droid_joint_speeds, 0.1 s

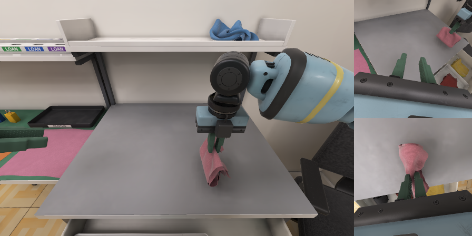R joints 133 28 -86 97 98 -97 70, 524 -103 234, -1 0 -100, -1 -100 0, 9. L joints 105 95 -53 135 108 -41 -5, 461 284 332, 61 -61 -51, -70 -71 1, 30. Torso joints 263. Base. Head 0 36. Camera 244 0 538, 81 0 -59, 0 -100 0

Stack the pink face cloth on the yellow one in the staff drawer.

[0.01, 0.01, 0.01, 0.04, 0.00, 0.00, 0.03, 0.96, 0.01, 0.03, 0.00, 0.03, 0.02, 0.01, 0.00, 0.73, 0.000, -0.009, 0.000, 0.00, 0.00, 0.00]
